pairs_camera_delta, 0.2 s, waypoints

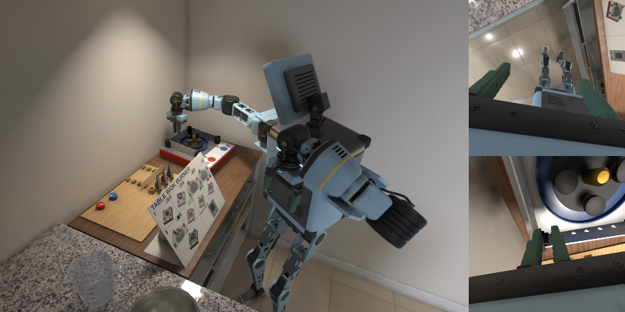R -352 -150 1613, -11 84 53, 90 31 -31, 15. L 140 127 826, -10 83 54, -55 -50 67, 110. Base. Camera 1825, 10 -84 -54

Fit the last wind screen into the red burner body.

R: position x=-15 y=+40 z=-47 rotation rx=+0.1 ry=-0.8 rz=-0.5 | L: position x=+0 y=+0 z=+0 | base forward=+0 left=+0 turn_left=+0.0
